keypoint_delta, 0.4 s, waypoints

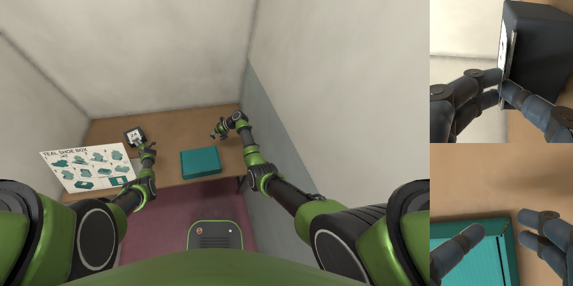R 21 798 556, -20 97 13, 97 18 14, 30, tips 0 -24 146, 12 23 147, -12 23 147. L -548 860 568, -71 9 70, 6 100 -6, 0, tips 0 5 144, 12 -6 145, -12 -6 146. Base. Head 0 57. Camera 941, 0 84 54, 100 0 0

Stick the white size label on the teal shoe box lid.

R501500499495499500504501502t500500500i500501500m500500500 L501442498500502500500502500t500476485i500518490m500520489 B500500500
